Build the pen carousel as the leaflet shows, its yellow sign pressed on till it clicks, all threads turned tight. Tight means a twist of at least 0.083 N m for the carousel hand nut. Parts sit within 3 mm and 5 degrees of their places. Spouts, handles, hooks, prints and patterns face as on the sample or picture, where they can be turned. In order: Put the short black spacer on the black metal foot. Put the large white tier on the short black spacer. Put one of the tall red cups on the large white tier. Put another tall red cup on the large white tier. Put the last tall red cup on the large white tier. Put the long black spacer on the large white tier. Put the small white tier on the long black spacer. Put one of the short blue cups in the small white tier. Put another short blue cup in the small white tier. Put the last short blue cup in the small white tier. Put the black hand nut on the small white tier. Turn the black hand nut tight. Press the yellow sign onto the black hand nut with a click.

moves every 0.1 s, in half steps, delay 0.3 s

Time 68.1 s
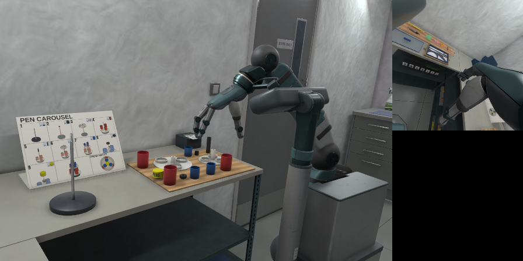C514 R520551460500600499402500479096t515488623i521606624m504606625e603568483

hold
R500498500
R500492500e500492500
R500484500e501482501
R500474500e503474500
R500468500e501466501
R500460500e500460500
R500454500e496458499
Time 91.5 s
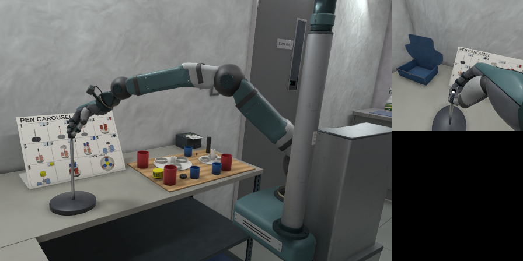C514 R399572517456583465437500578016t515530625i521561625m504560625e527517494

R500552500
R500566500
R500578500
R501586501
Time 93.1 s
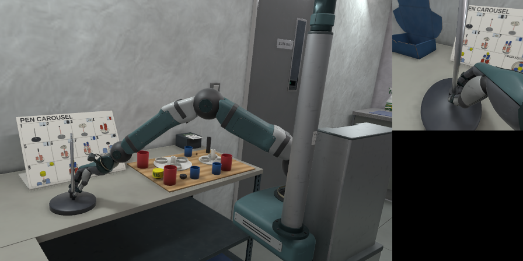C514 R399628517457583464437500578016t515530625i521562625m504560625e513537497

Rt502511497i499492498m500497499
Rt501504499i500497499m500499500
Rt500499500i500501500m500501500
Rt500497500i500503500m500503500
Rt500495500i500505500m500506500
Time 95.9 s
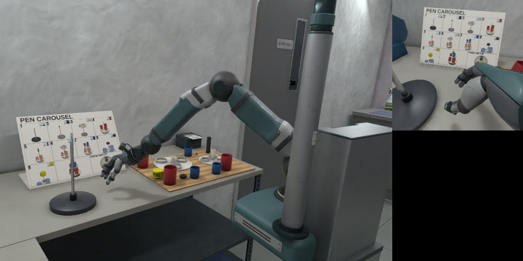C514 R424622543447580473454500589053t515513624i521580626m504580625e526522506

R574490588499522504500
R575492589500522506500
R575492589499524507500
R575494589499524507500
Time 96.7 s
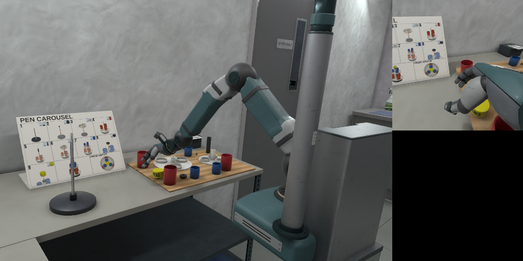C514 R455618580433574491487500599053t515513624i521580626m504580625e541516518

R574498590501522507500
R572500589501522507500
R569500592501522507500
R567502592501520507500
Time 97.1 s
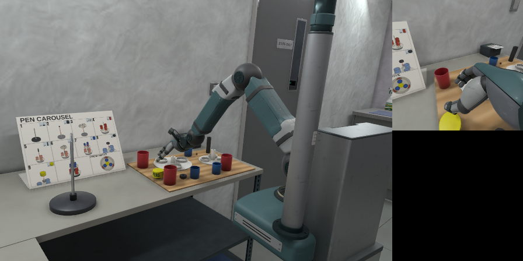C514 R470616599429570503504500600053t515513624i521580626m504580625e547516524

R559508585501518504500
R545512574501514504500
R524520552501510504500
R504526533
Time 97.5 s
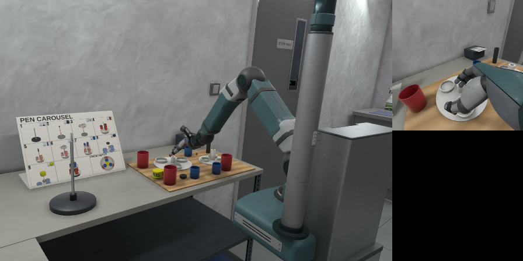C514 R484616618427566515520500598053t515513624i521580626m504580625e551519532

R500518517
R500506506
hold
hold
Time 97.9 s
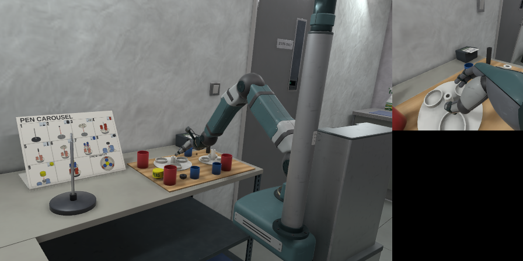C514 R489620630426564520527500596053t515513624i521580626m504580625e552525538

R492512503t500505500i500495500m500495500
R483522506500498500500
R479528507t500505500i500495500m500495500
R480528506500498500500t500504500i500494500m500495500
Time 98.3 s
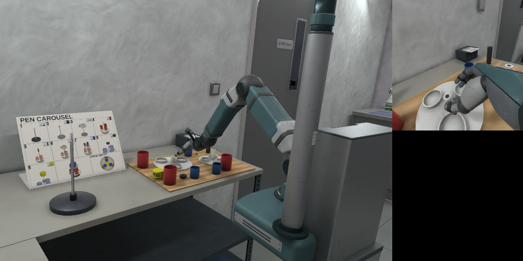C514 R489621631426564521527500596053t515513624i521580626m504580625e552526539

R482524504500498500500t500504500i500494500m500495500
R486518503t500504500i500494500m500495500
R493510501t500504500i500494500m500495500
R497504500t500504500i500494500m500495500
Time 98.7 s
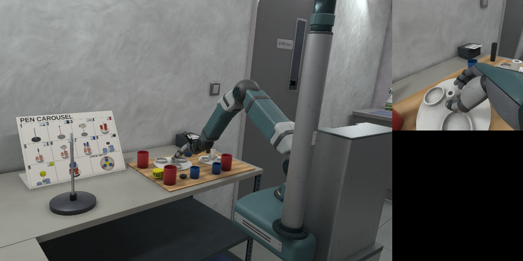C514 R485626632426564519526500597041t515518624i521574626m504574625e549531541

Rt500504500i500494500m500495500
Rt500504500i500494500m500495500
Rt500505500i500499500m500495500
Rt500505500m500495500
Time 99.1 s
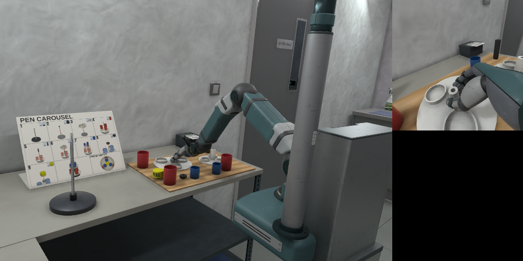C514 R483629633426564519525500597029t515523624i521566626m504567625e548534542

Rt499500500m500495500
Rt500502500i500497500m500499500
Rt500510498i500492498m500498499
R500498500t501518495i499488496m500496498
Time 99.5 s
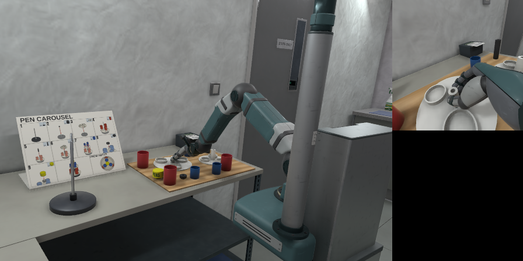C514 R483629633426564519525500597021t516527625i521563626m504562625e548534542

R500486500t502523493i499486495m500494497
R500470500t502521493
R499450499t503522493i499485495m500492497
R497434497
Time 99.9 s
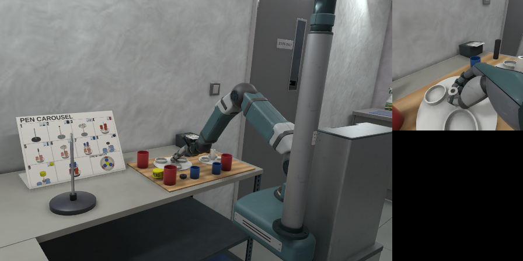C514 R483629633426565519525501597018t515529624i521561625m504561625e548534542

R493416490500498500500
R486406480500496500500
R477404466500494500500
R467406456500492500500
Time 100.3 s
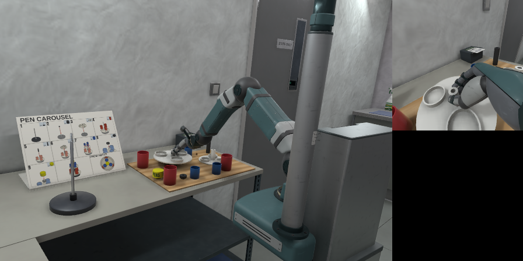C514 R482617632426564519525500597017t514529624i521561626m503560626e550528539

R459414445500490500500
R453420436500488500500
R448430431500486500500
R443436427500486500500
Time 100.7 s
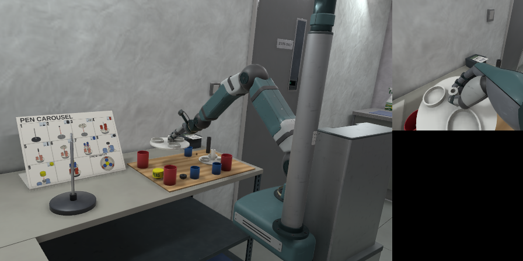C514 R477597625425564515520500598017t514529624i521561626m503560626e553516530

R442446422500484500500
R439450419500484500500
R438454418500484500500
R438458415500482500500
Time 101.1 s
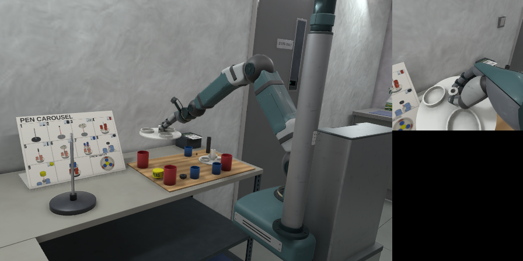C514 R466583609424564508510500599017t514529624i521561626m503560626e554508519

R436462414500482500500
R435466412500482500500
R433468414499482501500
R435472412499482501500
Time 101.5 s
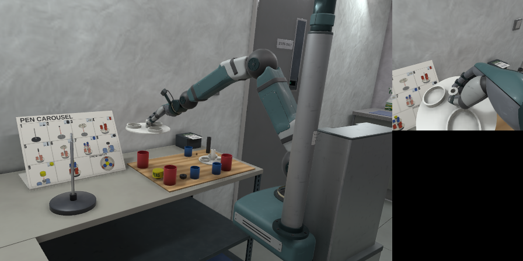C514 R454574592424565499498500600017t514529624i521561626m503560626e554504510

R435472412500482500500
R435472412500482500500
R433472411500482500500
R435474410500482500500t505521493m501492496
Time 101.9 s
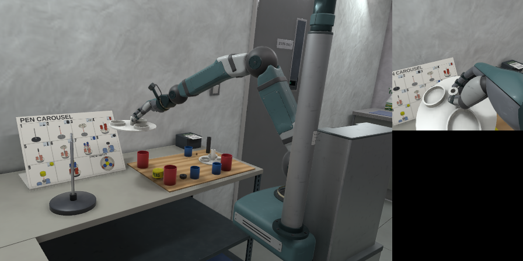C514 R440567574424564489485500599017t514529624i521561626m503560626e552502504

R435476410499482501500
R435478410499482501500
R433480411500482500500
R433482411500482500500
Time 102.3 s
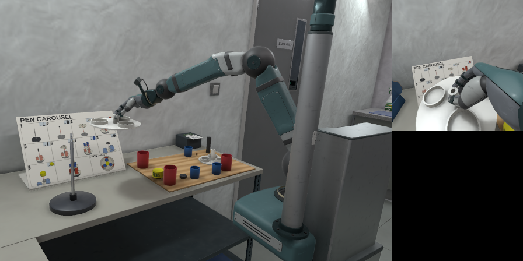C514 R426562555427565479472500596017t515529624i521561626m504560625e549502500

R436484411499484501500
R439488414499484501500
R445496422501486501500
R452504435501488501500
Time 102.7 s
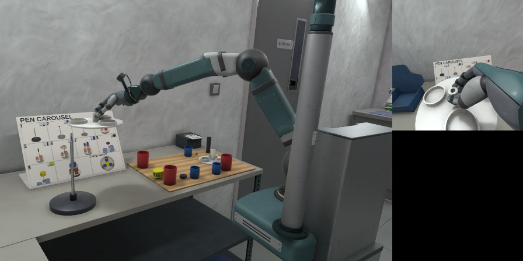C514 R412558536430565469460500592017t516529624i521561626m504560625e543505496

R465508451499492501500t502521493
R476510465499494501500
R489506480
hold
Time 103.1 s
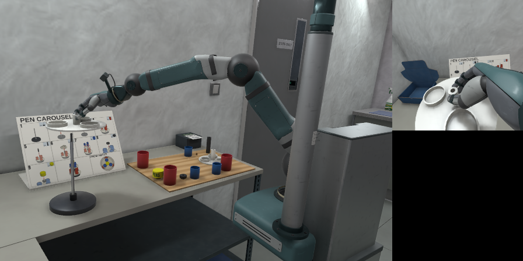C514 R401558521433565463451500587017t516529624i521561626m504560625e536508493

R501498499
hold
R500502500
R501512501503498500500
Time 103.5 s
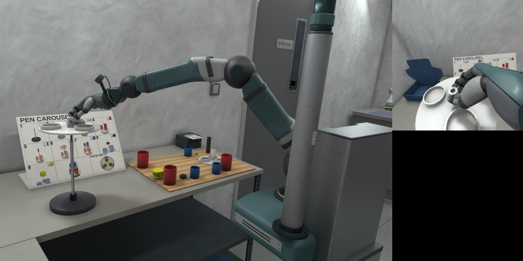C514 R399559517434564461450500586016t516529624i521561626m504560625e534510492

R503522503504498501500
R500524503
R500522500501500501500
R500522500
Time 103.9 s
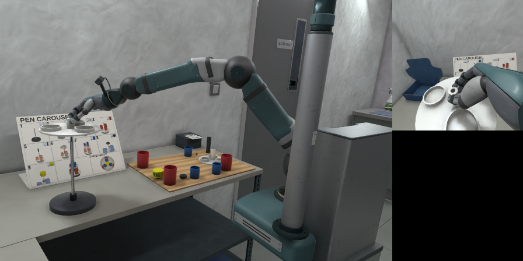C514 R399561517434565462449499586016t516529624i521561626m504560625e534510492

R503524500
R501528501
R500530500
R500532500
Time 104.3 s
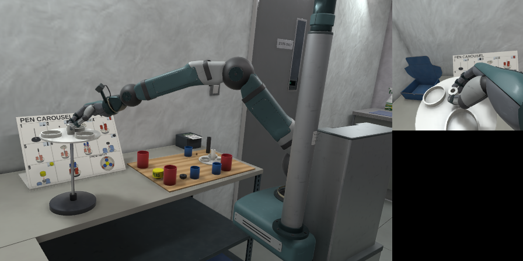C514 R399566517434564462449498586016t516529624i521561626m504560625e533511493

R501536499
R501546501
R500556500
R500574500
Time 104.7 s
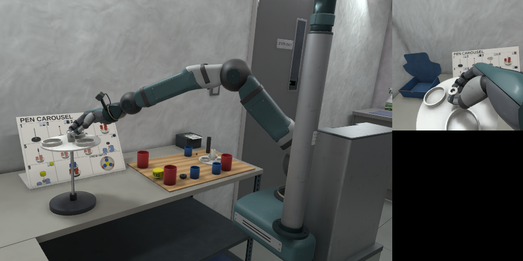C514 R399573517434564462449498586016t516529624i521561626m504560625e531513493

R500584500
R500592500
R501592501
R500590500
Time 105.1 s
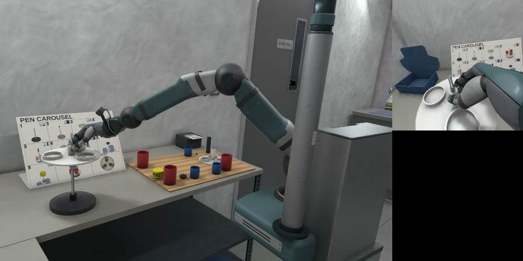C514 R399587517433564462449497586016t515529624i521561626m504560625e528516494

R500586500
R500578500
R501566501
R501546501
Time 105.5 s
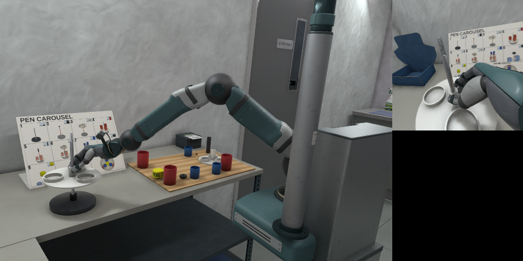C514 R399607517433564462449497586016t515529624i521561626m504560625e521524496

R501530501
R500514500
hold
hold
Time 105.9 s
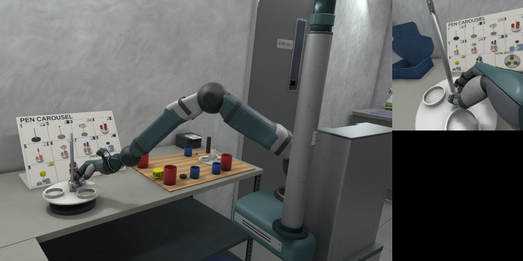C514 R399620517433564462449497586016t515529624i521561626m504560625e516531497

R500502500t501511497i500492497m500496498
Rt499500500i500499500m500499500
Rt500498500i500502500m500502500
Rt500496500i500504500m500504500
Rt500491500i500512500m500512500
Rt500479499i500523499m500522500
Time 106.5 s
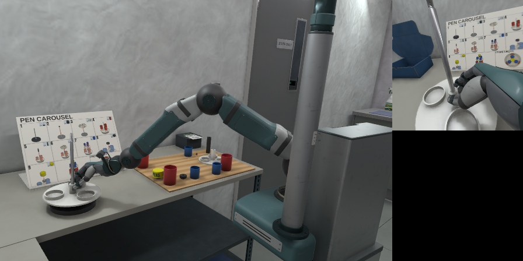C514 R399621517433564462449497586019t515527625i521562626m504560625e515533497

Rt500471500i500530499m500527501
Rt500479499m500524500
Rt500490499m500526499
R501500501i500503500m500519498
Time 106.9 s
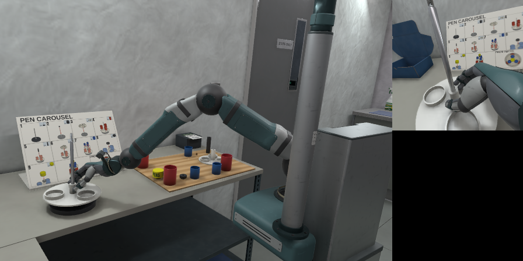C514 R399621517434564462449498586049t515513625i521580626m504574625e515533497

Rm500513498
Rm500503499
Rm500493501
Rm500491502
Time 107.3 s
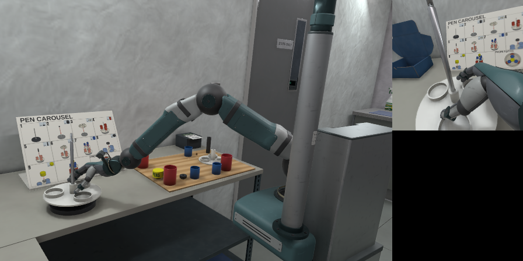C514 R399621517433564462449497586088t515497624i521597625m504604624e515533497

Rm500493501
hold
Rm500498500
hold
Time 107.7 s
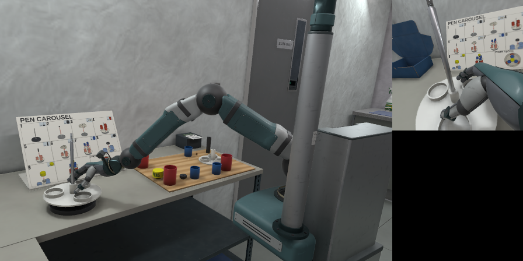C514 R399621517433564462449497586086t515497624i521597625m504599625e515533497

R504494501
R514480508
R531468517501502499500
R548462525503502494500
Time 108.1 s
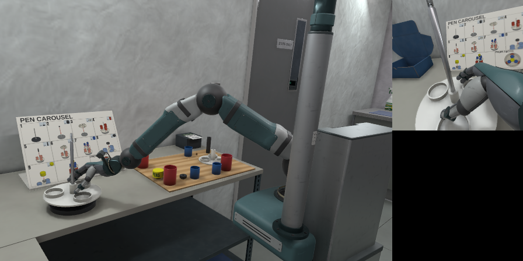C514 R399621517433564462449498586085t515497624i521597625m504597625e515533497

R562462531506502489500
R578466535507502484500
R589470541510500482500
R593476542513498479500
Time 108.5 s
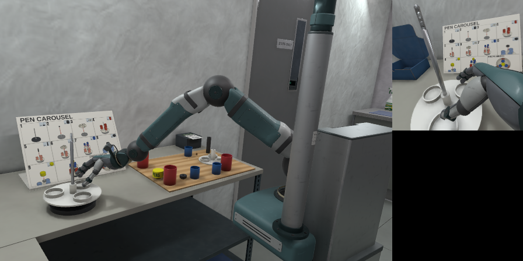C514 R407614522435567465450497587084t515497624i521597625m504596625e520526498

R596482542514496475500
R596486542516494473500
R596488542517490472500
R596492542517488472500
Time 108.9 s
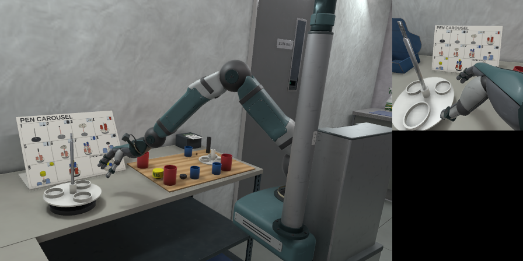C514 R426609530444578470450497586084t515497624i521597625m504596625e532514499

R595494544517486472500
R595496544520484472500
R595496547520482472500
R595496549520482475500
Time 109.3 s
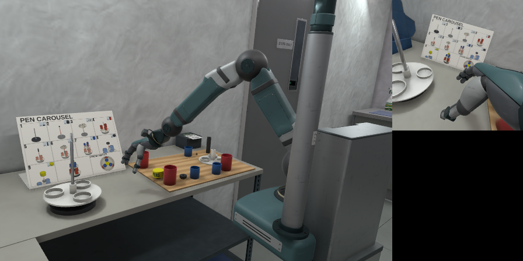C514 R447607539463590478443497582084t515497624i521597625m504596625e544505499

R591496551520482475500
R589498552521480476500
R589498555523480477500
R588498556523480477500
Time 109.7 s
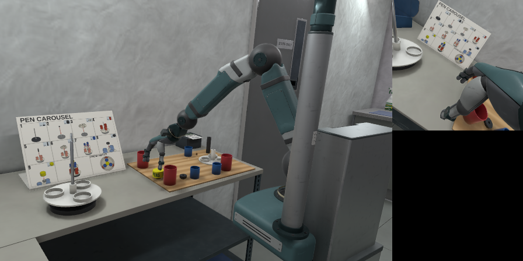C514 R468606549483598489433497574084t515497624i521597625m504596625e554500499

R586498558523480477500
R582498559524480479500
R582498562525482480500
R582498565527482482500
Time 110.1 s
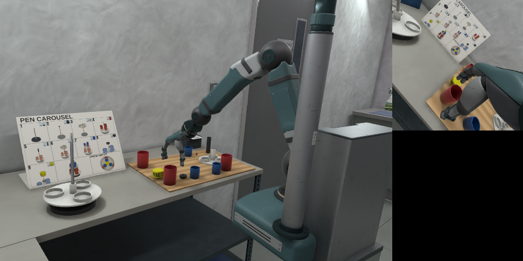C514 R487606561500600504422498563084t515497624i521597625m504596625e562497500

R579500565528484483500
R576500568528484483500
R576500571530486482500
R576502573531488483500
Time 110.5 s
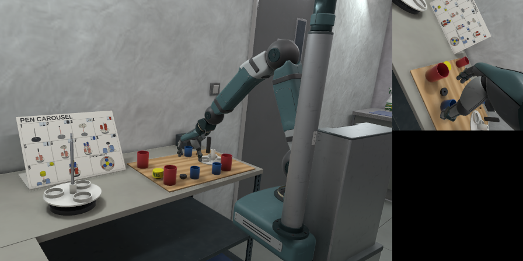C514 R504605574512597523414498551084t515497624i521597625m504596625e567496500

R576504573531490483500
R578506575533494484500
R576506576531498486500
R574512576528500486500
